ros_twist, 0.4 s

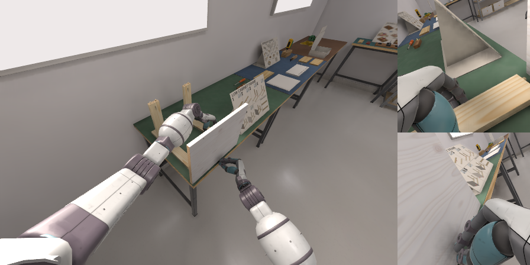R 572 -116 829, 53 73 -43, 81 -59 -1, 0, tips 21 51 153, 34 64 155, 9 63 154. L 835 -54 821, -11 -13 -99, -74 67 -1, 54, tips 23 -22 153, 33 -97 154, 10 -95 153. Base. Head 2 46. Camera 126 3 1537, 69 3 -72, 4 -100 0

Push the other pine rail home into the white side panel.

right_twist: {linear: {x: 0.000, y: 0.000, z: 0.000}, angular: {x: 0.00, y: 0.00, z: 0.00}}
right_gripper: {position: 0.000}
right_thumb: {thumb_x: 0.000, thumb_y: 0.000, thumb_z: 0.000}
right_index: {index_x: 0.000, index_y: 0.000, index_z: 0.000}
right_middle: {middle_x: 0.000, middle_y: 0.000, middle_z: 0.000}
left_twist: {linear: {x: -0.012, y: 0.004, z: 0.001}, angular: {x: 0.00, y: -0.01, z: -0.04}}
left_gripper: {position: 0.039}
left_thumb: {thumb_x: 0.000, thumb_y: 0.000, thumb_z: 0.000}
left_index: {index_x: 0.000, index_y: 0.000, index_z: 0.000}
left_middle: {middle_x: 0.000, middle_y: 0.000, middle_z: 0.000}
cmd_vel: {linear: {x: 0.000, y: 0.000}, angular: {z: 0.000}}
head: {pan: 0.00, tilt: 0.00}
